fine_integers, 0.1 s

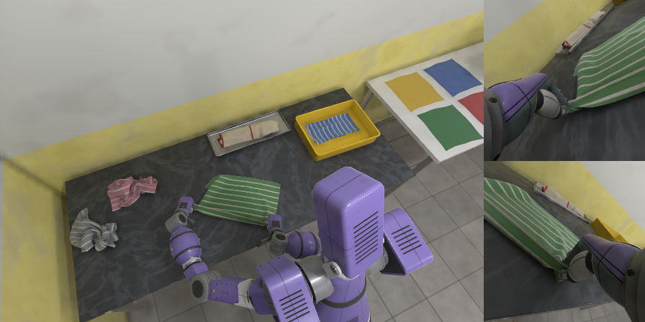R 320 47 29, 12 -6 -99, 90 -42 13, 0, tips 14 39 125, 20 52 126, 4 51 126, -12 47 121. L 550 379 32, 11 -6 -99, -90 42 -13, 0, tips 15 -48 123, 22 -55 127, 4 -45 124, -12 -47 121. Base. Camera 47 314 1308, 45 -19 -87, -39 -92 0
31978,4658,2949,25500,16245,1036,0,1397,3909,12523,2047,5175,12598,405,5087,12562,-1217,4724,12113,55032,37878,3181,-16430,25968,-1666,0,1492,-4826,12279,2152,-5475,12676,421,-4477,12434,-1241,-4723,12118,0,0,0

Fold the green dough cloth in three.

30574,5551,2143,25754,16401,871,58,1770,6404,11472,1922,3554,11902,455,4419,12237,-1217,4716,12112,53733,38865,2376,-16499,26085,-1220,0,1709,-6421,11519,1968,-3873,12048,523,-3975,12131,-1239,-4808,12113,-7,-4,0
